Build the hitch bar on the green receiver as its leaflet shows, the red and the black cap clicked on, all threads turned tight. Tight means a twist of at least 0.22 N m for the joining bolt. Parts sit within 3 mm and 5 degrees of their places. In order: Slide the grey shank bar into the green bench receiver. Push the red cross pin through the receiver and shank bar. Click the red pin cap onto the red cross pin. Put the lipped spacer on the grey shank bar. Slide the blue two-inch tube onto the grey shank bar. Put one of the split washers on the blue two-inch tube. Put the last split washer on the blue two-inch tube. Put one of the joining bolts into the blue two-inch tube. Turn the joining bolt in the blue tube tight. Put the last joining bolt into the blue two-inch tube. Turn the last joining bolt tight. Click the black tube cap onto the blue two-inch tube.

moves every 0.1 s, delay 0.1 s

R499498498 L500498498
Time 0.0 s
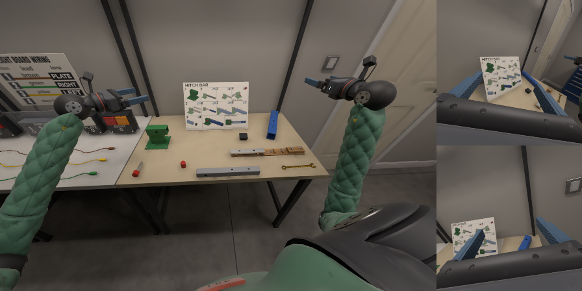C541 R603549409478507597598501522110e619660307 L419560398570507571572499430110e345631264

R500496498 L500496498
R500490499e499492501 L499491499e502493502
R500482499e498484500 L499483499e502485502
R500475498e499477501 L499475498e502478502
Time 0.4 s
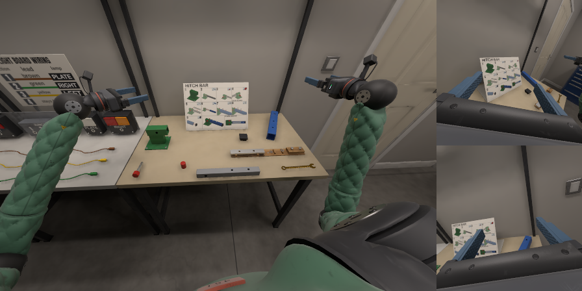C542 R603548409478507597598501521110e620659307 L419560398570507571572499430110e345631264

R499471497e501475504 L500472497e501476504
R499471498e501475504 L500472498e501477504
R500476499e500478502 L500476499e502479503
R500478499e499479501 L499478499e502480503
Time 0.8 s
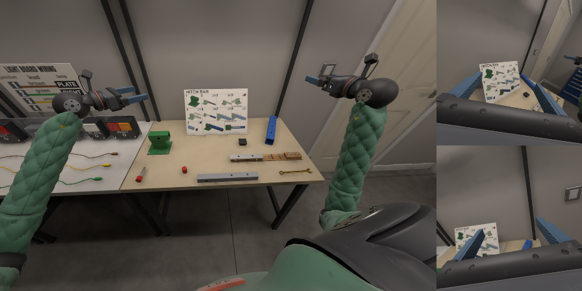C541 R603547409478507597598501521110e620659308 L419559398570507571572499430110e344630265

R499478498e499480500 L499479499e502481502
R499477498e499479501 L499477498e502480502
R500478498e498480500 L500478498e503480502
R500485498e495485496 L500485498e503484500
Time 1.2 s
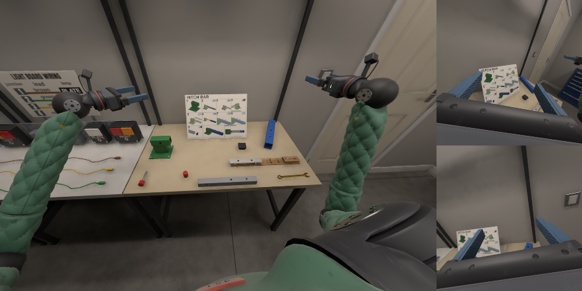C541 R603547409478507597598501521110e620659307 L419559398570507571572499430110e344630265

hold
hold
hold
L499497499
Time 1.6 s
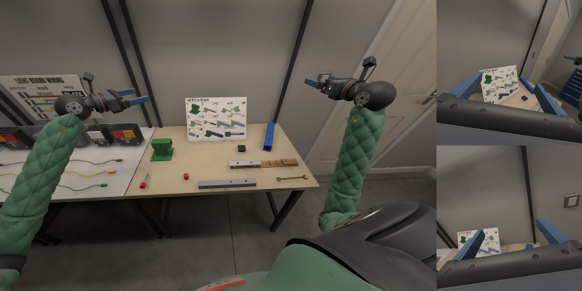C541 R603549409478507597598501521110e619660306 L419560398570507571572499430110e345631264

hold
R498499499 L499501496
R493509502 L497511490
R485522504499499499500 L495524483499499501500
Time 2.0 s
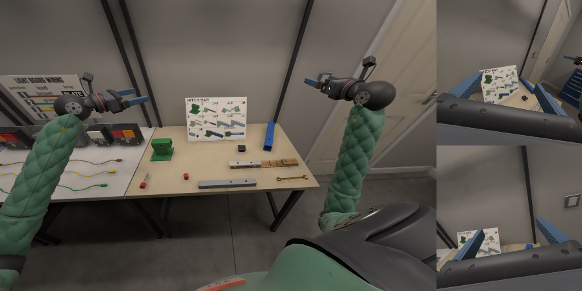C542 R602551410479507597598501521110e618661305 L418562397570507571572499430110e344632262

R471534498497496495500 L492539476494494502500
R460542490494492491460 L490550470488490504460
R454546482490487486500 L488557466483486506460e486504457
R454546479486484482500 L488557466481484508460e489503464
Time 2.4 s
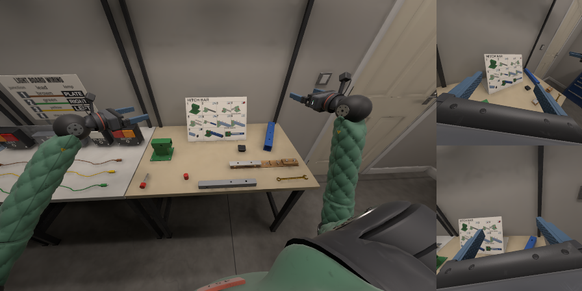C541 R587568407469519593594491533091e619666294 L415583385558523578581493441097e339635244

R455547477485483480500 L489557467480484508463e493503470
R455547477485482480500 L488557468479484508500e495502474
R454546475484482480500 L487558468479483508500e497502478
R453546473484481479500 L486560466479482508500
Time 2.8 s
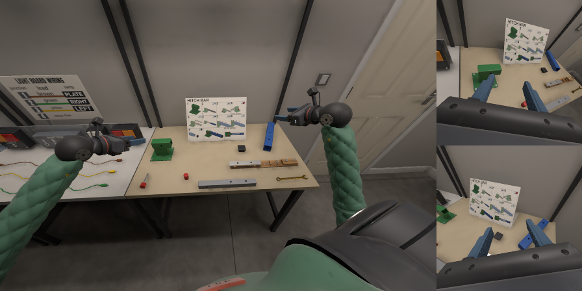C541 R567590398458549576578476558070e633659287 L409609372534552578593489466060e336637231

R455544472484481479500 L486559466479483508500
R456544471484482479500e529466524 L487559466478483508500
R457544470484482479500e522466531 L488559468479484508500
R457545470484481479500e516465539 L488559471481485508500
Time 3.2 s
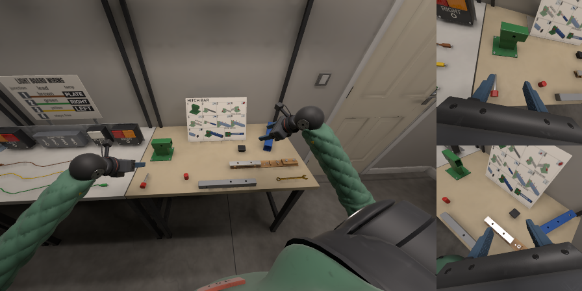C541 R548609386461577551551472581070e645645295 L404635358509577564600494493060e336640225

R459543471484482480500e507468546 L490554477486489506500
R460543470484482480500e494477551 L493548484491493503500
R461541470484482480500e478489551 L495534494
R462542471485482480500e465503547 L497522500
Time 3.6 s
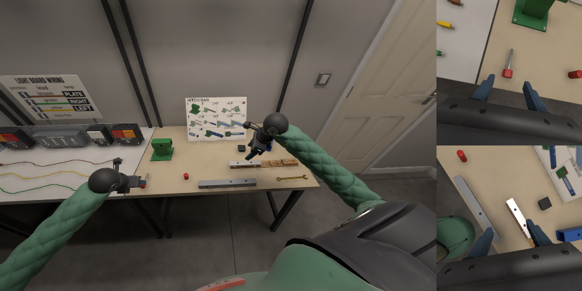C541 R531629374477595522520482596070e644636313 L401655352497585552600500506060e339643220

R463542473486483481500e456513540 L499511501
R466541475488486484500e461510535
R468539477491490489500e477494533 L500498499500500500500
R473536482495495494500e490483529
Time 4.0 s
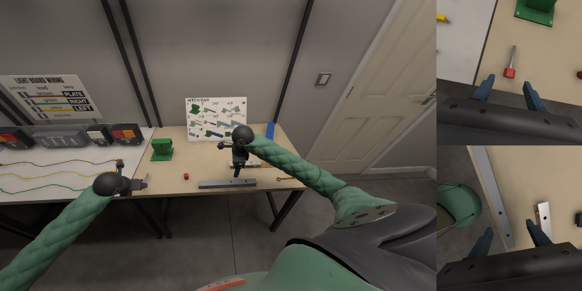C541 R516648363498600502497498600070e630637328 L401658352497585552600500505060e340644219

R483529488498498498500e498482520
R491522493e502486511
R496511497e501493505
R499502499e499498502
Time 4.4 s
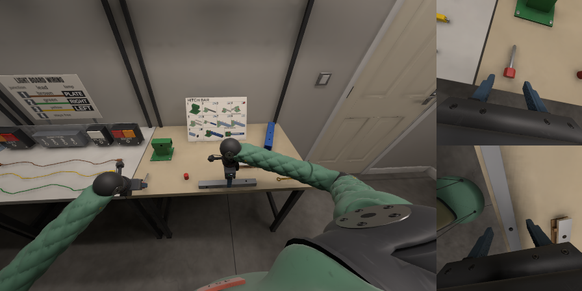C541 R511658360500600501495499600070e631631334 L401658352497585552600500505060e340644219

Re497501501 L500499499
R500499499
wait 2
R500498499 L500498498
R500497499 L500497498
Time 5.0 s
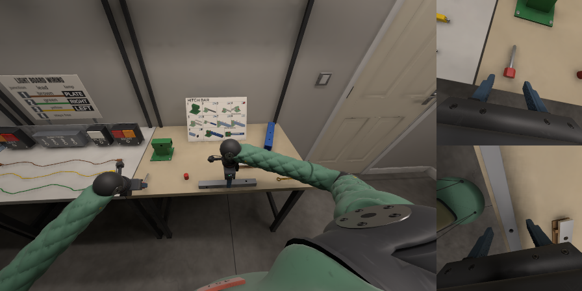C541 R511658360500600500495500600070e631631334 L401658352497585552600500505060e340644219

hold
hold
hold
R500503499e499497504 L500501501
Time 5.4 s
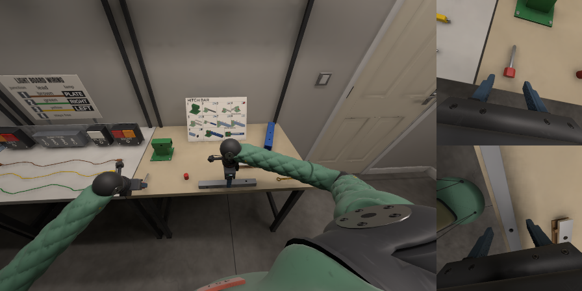C541 R511658360500600500495500600070e631631334 L401658352497585552600500505060e340644219

R501507500500500499482e500494505 L500505502500500500488
R501512500e500498502 L499510505
R500515500 L499513508
R500516499 L500514509
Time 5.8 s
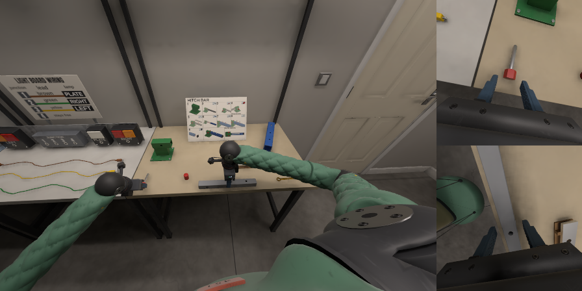C541 R511663360501600500495500600052e632630334 L400662354497585552600500505048e341645220

R500515499 L500513508
R500512499 L499510505
R500507499 L499506503
R500502499
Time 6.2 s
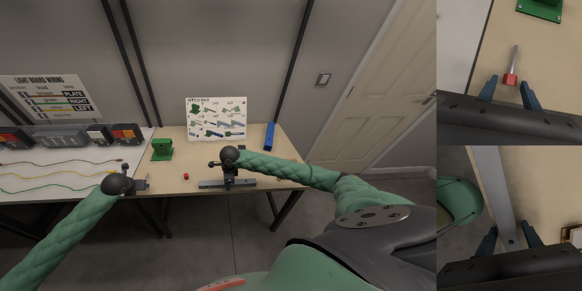C541 R511669360501600500495500600052e632631333 L400667357497585552600500505048e343647220

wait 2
R500498499500500500460 L500499499500500500460
R500498499500500500460 L500499499500500500460
R500499499500500500460 L500499500500500500460
R500499499500500500460 L500498499500500500460
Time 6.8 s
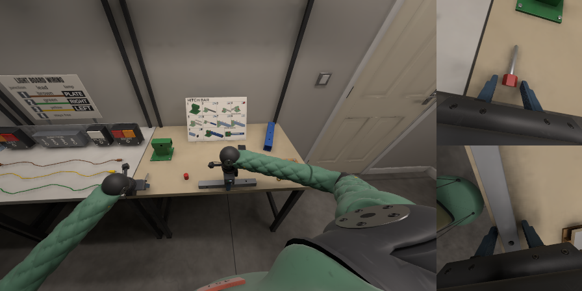C541 R511669360501600500495500600035e632631332 L400667357497585552600500505034e343647221

R500499499500500500490 L500498499500500500490
R500499499500500500490 L500499499500500500490
R500499499500500500490 L500499499500500500490
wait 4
R499489501 L501487501
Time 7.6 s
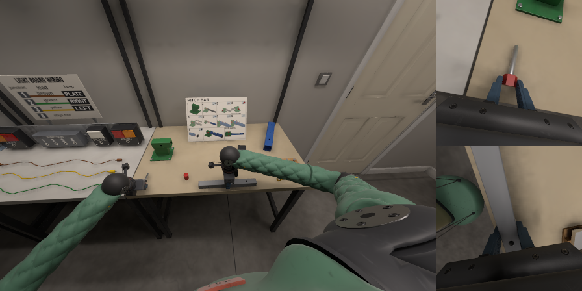C541 R511669360501600500495500600032e632631332 L400667357497586552600500505029e343647221

R498478504 L503475504501500500500
R491466514 L509464516503500500500
R483453525 L516460528504500500500
R476455536 L521460540505500500500
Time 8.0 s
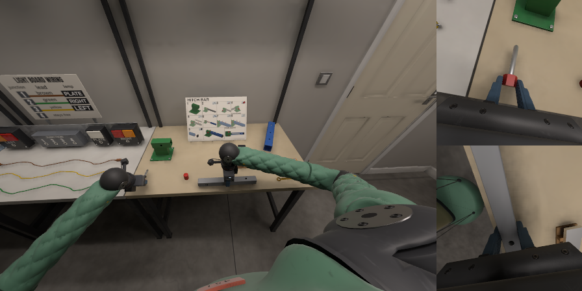C542 R509662364501600500495501600032e627630338 L403656362497584554600500505029e344646231

R473464542e463502528 L523468545505500500500
R471472544 L523477546505500500500
R471474543 L519488541504500501500
R470475544e468480535 L511498530503500501500
